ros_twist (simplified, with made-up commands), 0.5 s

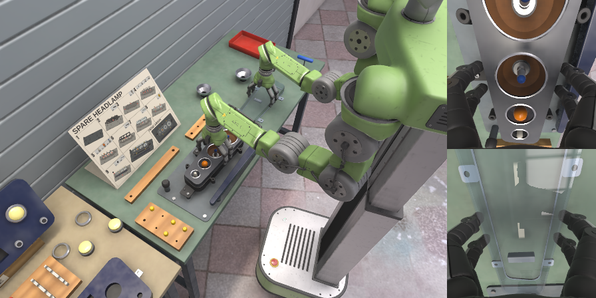R 409 -385 26, 0 0 -100, -97 25 0, 100, tips 18 -58 147, 18 58 146, -18 56 147, -18 -56 147. L 497 21 66, 0 0 -100, -97 26 0, 104, tips 19 60 147, 18 -60 147, -18 -60 147, -18 60 147. Base. Camera 213 749 1094, 20 -58 -79, -94 -33 0

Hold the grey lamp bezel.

right_twist: {linear: {x: 0.000, y: 0.000, z: 0.000}, angular: {x: 0.00, y: 0.00, z: 0.00}}
right_gripper: {position: 0.109}
right_thumb: {thumb_x: 0.000, thumb_y: -0.048, thumb_z: -0.002}
right_index: {index_x: 0.000, index_y: 0.072, index_z: 0.000}
right_middle: {middle_x: 0.000, middle_y: 0.072, middle_z: 0.002}
right_ring: {ring_x: 0.000, ring_y: -0.069, ring_z: 0.002}
left_twist: {linear: {x: -0.001, y: -0.002, z: 0.000}, angular: {x: 0.00, y: 0.00, z: 0.00}}
left_gripper: {position: 0.100}
left_thumb: {thumb_x: 0.000, thumb_y: 0.008, thumb_z: 0.000}
left_index: {index_x: 0.000, index_y: -0.003, index_z: 0.000}
left_middle: {middle_x: 0.000, middle_y: 0.009, middle_z: 0.000}
left_ring: {ring_x: 0.000, ring_y: -0.005, ring_z: 0.000}
cmd_vel: {linear: {x: 0.000, y: 0.000}, angular: {z: 0.000}}
